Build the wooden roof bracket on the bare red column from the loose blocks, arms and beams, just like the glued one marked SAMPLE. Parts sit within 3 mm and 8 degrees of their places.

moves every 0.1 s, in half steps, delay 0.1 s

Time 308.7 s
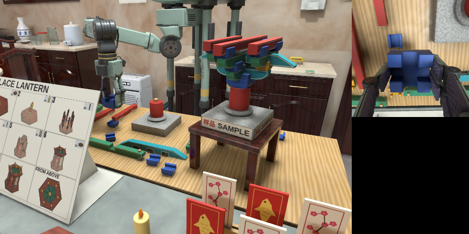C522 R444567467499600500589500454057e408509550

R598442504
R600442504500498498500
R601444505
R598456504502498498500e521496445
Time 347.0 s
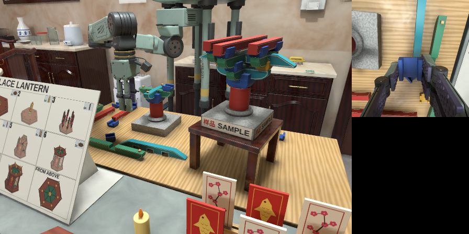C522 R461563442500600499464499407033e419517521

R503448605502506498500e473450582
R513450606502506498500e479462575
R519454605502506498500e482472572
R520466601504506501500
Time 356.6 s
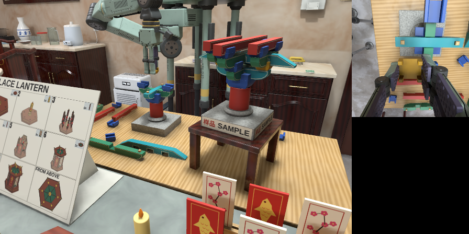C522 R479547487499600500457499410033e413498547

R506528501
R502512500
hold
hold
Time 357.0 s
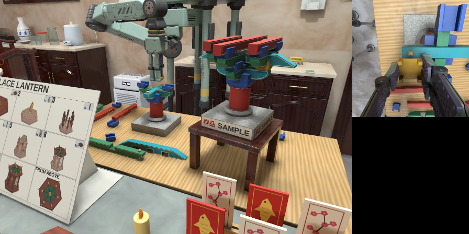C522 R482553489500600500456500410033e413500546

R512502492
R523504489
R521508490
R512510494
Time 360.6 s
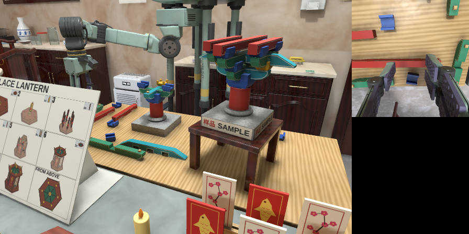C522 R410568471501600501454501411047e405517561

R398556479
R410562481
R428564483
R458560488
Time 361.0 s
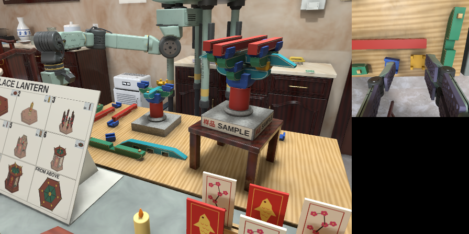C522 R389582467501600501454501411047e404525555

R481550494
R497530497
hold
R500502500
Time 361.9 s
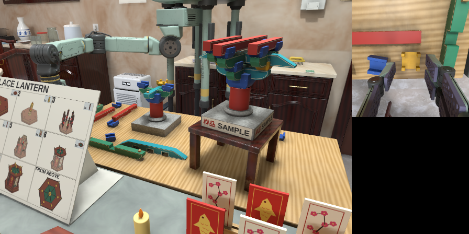C522 R386589466500600500454500411047e404528554

R498534500
R500536498
R500530498
R500520500500500500477
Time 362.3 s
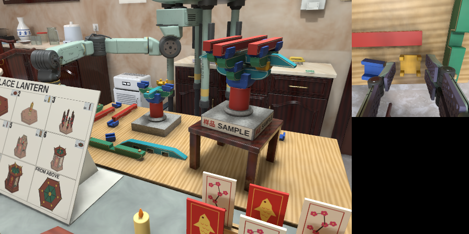C522 R386594466500600501453501411047e404531554

R500510502
R500506502
R500502500
hold
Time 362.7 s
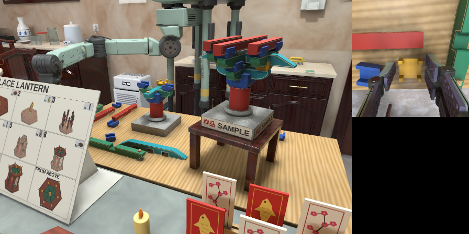C522 R386598466500600501453501411047e404533554

hold
R500496500
R500478500
R504458499
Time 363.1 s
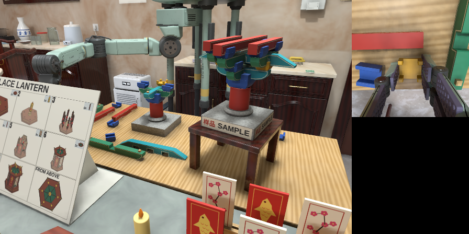C522 R386597466500600501453501411033e404532554

R521436499
R539424499
R562426500
R568440499
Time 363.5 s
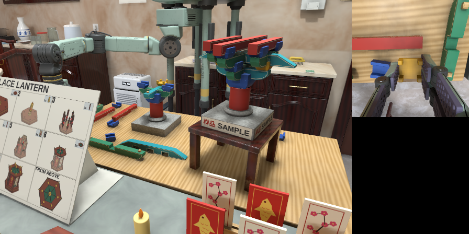C522 R390586466500600500453500411033e404526555

R548468499
hold
hold
hold
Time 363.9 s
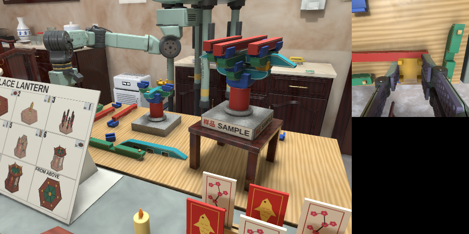C522 R400578466500600500454500411033e405522555

R516492500
R535482500
R556470498500498502500
R572464498
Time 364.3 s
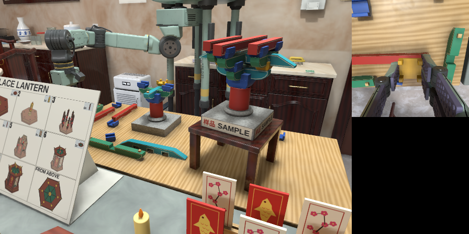C522 R403576466500600500454500411033e405521556

R587458497
R593454497
R595454497500498498500
R599454498
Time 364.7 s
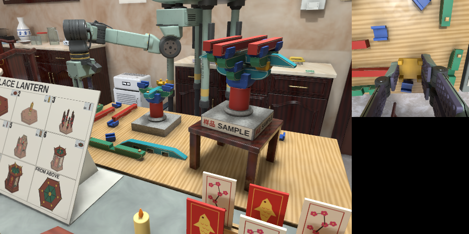C522 R419568465499600500454500411033e406516554

R599454498e513476472
R599454496e513478468
R595456497
R595456497500498498500
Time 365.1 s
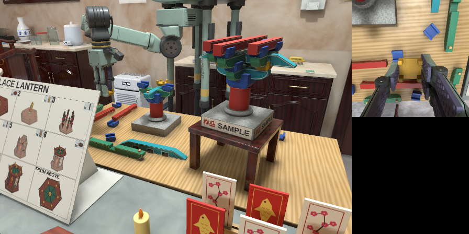C522 R442558465500600500455500411033e409509547

R595458497
R595462497
R591476498
R580492498
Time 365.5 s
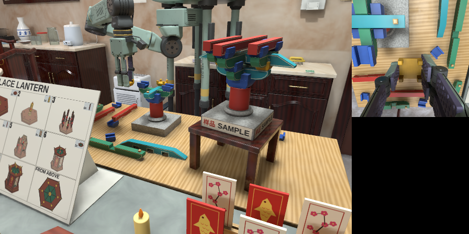C522 R461549464500600500456500410033e415503539

R550514497500498500500
R523528499
R506524501500500498500
hold
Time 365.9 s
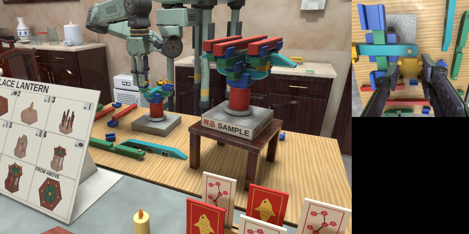C522 R470551464499600500457500410033e416502535

hold
hold
R510502492
R520504486
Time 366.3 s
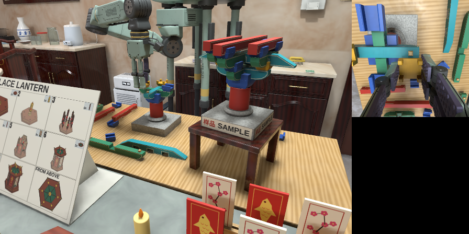C522 R470553464500600500456500410033e416503535

R521508488
R512510492
R505514497
R500518500
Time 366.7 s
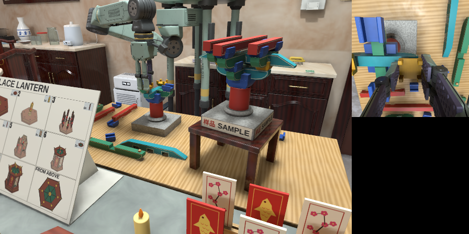C522 R474554462500600500456500410033e417504531

R500516502
R500510502
hold
R500502500
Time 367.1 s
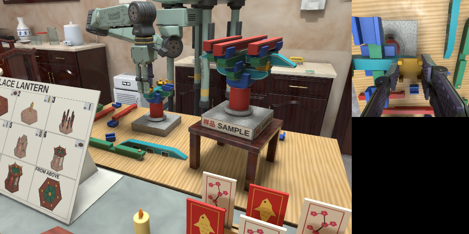C522 R474557462500600500456500410033e417505532

hold
hold
R500500500500500500515
R500500500500500500511
hold
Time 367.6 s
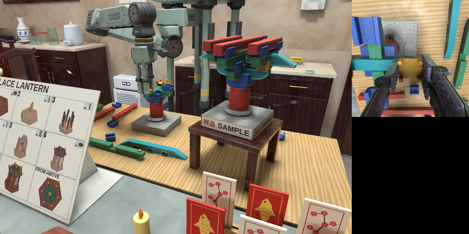C522 R474557462500600500456500410035e417505532

hold
hold
hold
R500488500
R500468500
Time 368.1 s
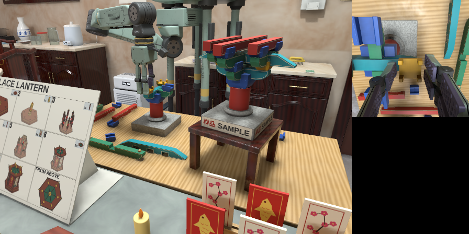C522 R474557462500600500456500410044e417505532

R490454490
R469452472
R446466451502500500489
R427490434
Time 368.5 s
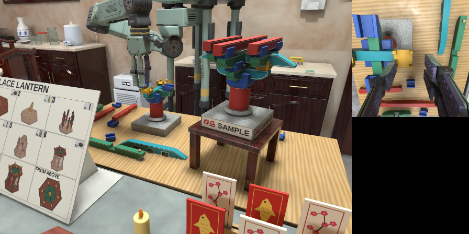C522 R470548458500600500456500410044e418502531

R419516424500500500500
R415532423
R418546426
R425560432498502502500
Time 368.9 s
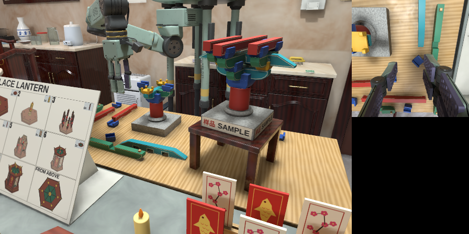C522 R454552443501600501456502410038e420505526

R437576443
R449594453
R464602467
R478604479
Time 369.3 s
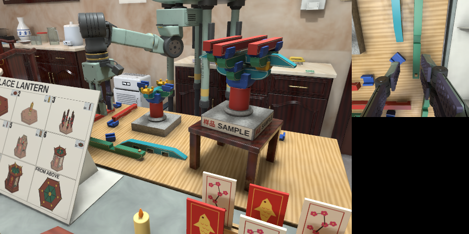C522 R442568433501600501455502411033e421514520

R490588490
R497572497
R500544500
R500520500
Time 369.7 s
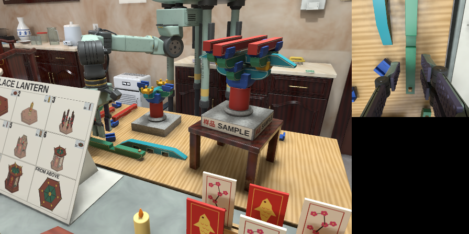C522 R440584431501600501456501410033e420523518

hold
hold
hold
R500514500
R500528500
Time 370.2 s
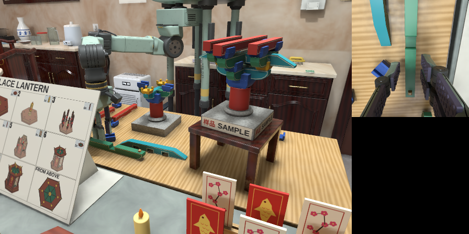C522 R440586431500600500455501410033e420524519

R500538500
R500538500
R500532500
R500522500500500502477
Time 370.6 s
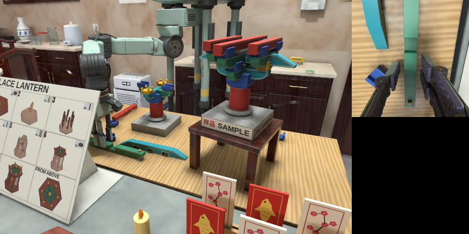C522 R439594431500600501455501410033e419528518

R500510498
R502504500500500500500
R500502500
hold
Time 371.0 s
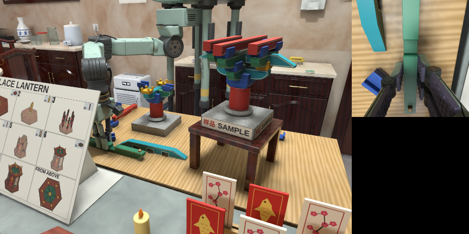C522 R440595431500600501455500410020e420529518

hold
R500498500
R500480500
R500456500
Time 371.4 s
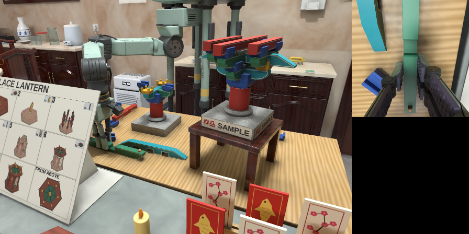C522 R440595431500600501455501410019e420529518

R500426500
R500408502
R502402502
R503410503
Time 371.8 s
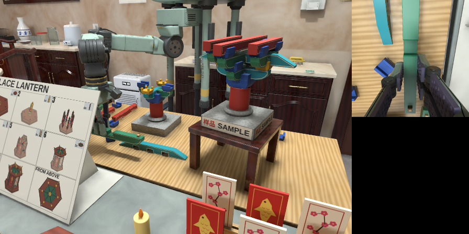C522 R440580431500600500455500410019e420522519

R503444503
hold
R500500500
hold
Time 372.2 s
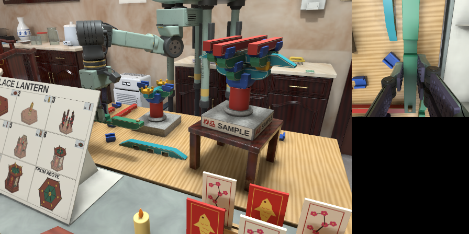C522 R440570431500600501455500410019e421516519

R500496500
R500480502
R503458505
R509432512
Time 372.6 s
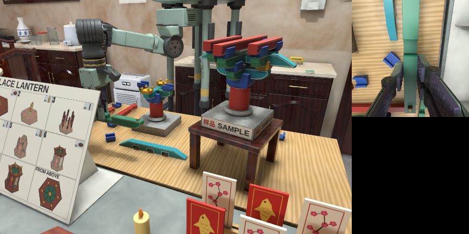C522 R440566431500600500455500410019e421514519

R515418524
R531420544
R544434566
R557448583
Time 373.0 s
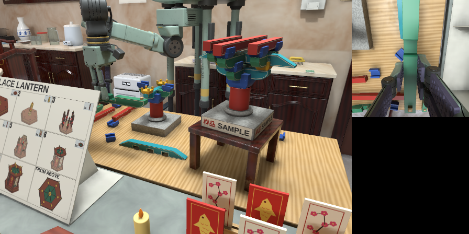C522 R445552438500600500455500411019e421508522

R560460588
R563468590
R563472590
R563478590
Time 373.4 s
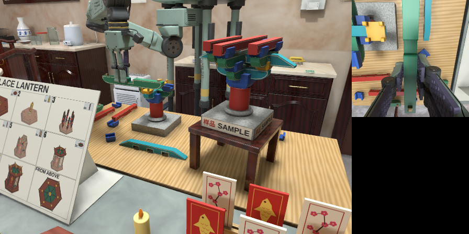C522 R457544456499600500455499410019e417501534

R565482593
R560494588
R552508576
R534526549
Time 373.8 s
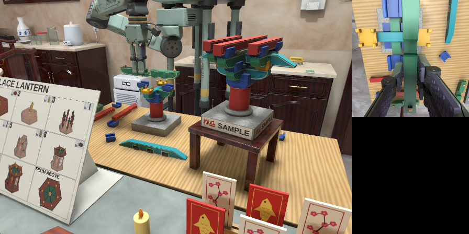C522 R469542474499600500455499410019e415497543

R517536522
R505528507
hold
hold
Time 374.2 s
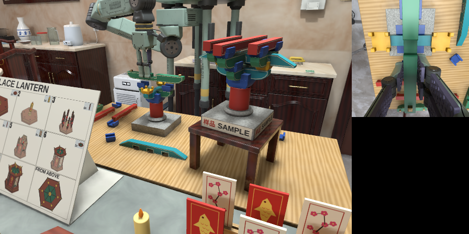C522 R473547478500600501455500410019e414498545

hold
R500508498500498500500
R500514498
R500518500
R500518500
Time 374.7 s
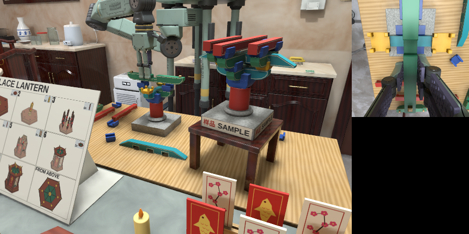C522 R473549478500600501456501410019e414499545

R500516500
R500514500
R500508500
hold
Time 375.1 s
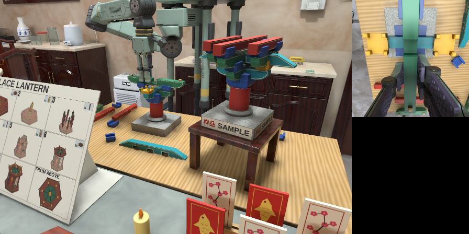C522 R473552478500600501456501410019e413500545

R500500500
hold
R500500500500500500514
R500500500500500500511
hold
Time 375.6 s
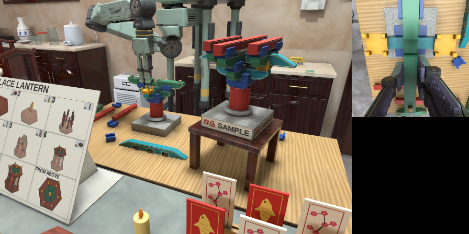C522 R473552478500600501456500410021e413501545

hold
R500496500
R500480500
R500458500500502500500
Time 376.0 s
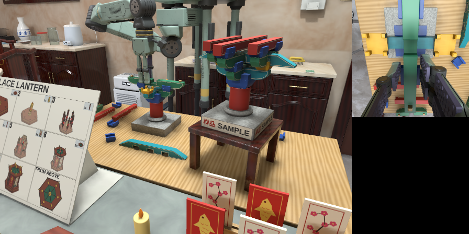C522 R473552478500600501456500410030e413501545

R497434503500512500500
R490424508500524500503
R470432522500532500500
R451454536502536500500
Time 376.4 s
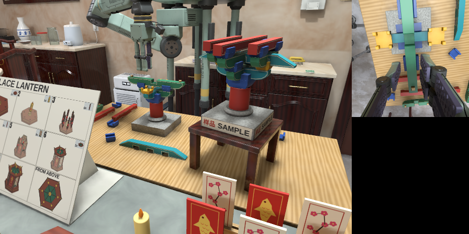C522 R471538479500600500446500416033e415495547

R435488543502538500500
R428516545500540500500
R426534545500540500500
R428540545500538500500
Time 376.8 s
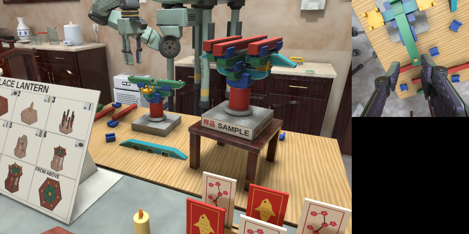C522 R458537488500600500426500433033e413493562

R427542543502538500500
R427544543500538500500
R427542543500538500500
R429542543500538500500
